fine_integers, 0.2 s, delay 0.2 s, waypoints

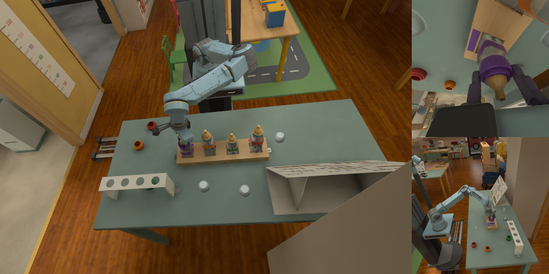R 620 -116 119, 10 -15 -98, 83 56 1, 49. Base. Camera 1086 76 806, -56 -10 -82, 2 99 -13
61963,-11609,11945,14041,26241,-1209,4904,0,0,0

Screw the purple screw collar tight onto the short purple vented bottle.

62003,-11517,11754,14272,26123,-1230,5919,-1,-61,0
